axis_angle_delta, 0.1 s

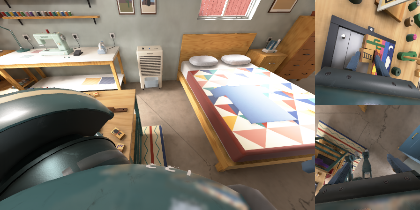R 356 -216 319, 0 0 -100, 0 -100 0, 110. L -16 649 48, -7 50 -86, 66 67 34, 44. Base. Head 39 44. Camera 93 52 570, 56 46 -69, 64 -77 0

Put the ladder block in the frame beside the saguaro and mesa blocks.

right position: 0.0 0.0 0.0
left position: 0.3 0.5 0.0; rotation: -0.32 0.95 -0.01 0.2
base: 0.0 0.0 0.0
